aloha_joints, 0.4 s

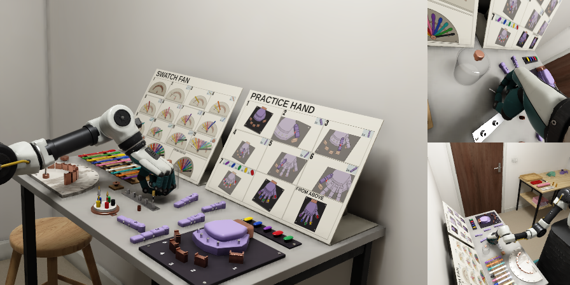R joints 31 1 75 -28 -79 50, 579 -319 4, 0 0 -100, 62 -78 0, 0, tips 17 37 106, 19 51 107, 7 44 65, -10 42 58, -22 41 53. Torso joints 320. Base. Camera -200 -1371 509, 65 71 -26, 75 -66 5
[0.541, 0.020, 1.315, -0.484, -1.380, 0.880, 0.00, 0.017, 0.037, 0.106, 0.019, 0.051, 0.107, 0.007, 0.044, 0.065, -0.010, 0.042, 0.058, -0.022, 0.041, 0.053, 0.320, 0.000, 0.000, 0.000]

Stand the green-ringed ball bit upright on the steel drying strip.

[0.569, 0.022, 1.374, -0.476, -1.458, 0.838, 0.01, 0.018, 0.039, 0.105, 0.020, 0.048, 0.106, 0.007, 0.044, 0.067, -0.010, 0.042, 0.059, -0.022, 0.041, 0.053, 0.320, 0.000, 0.000, 0.000]
